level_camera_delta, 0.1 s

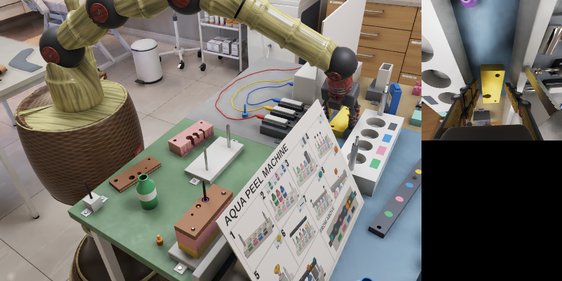R 362 631 928, 26 87 43, -82 -4 57, 61. Base. Camera 1569, -4 60 80, 100 7 0

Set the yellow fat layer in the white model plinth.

R500506501 B500500500
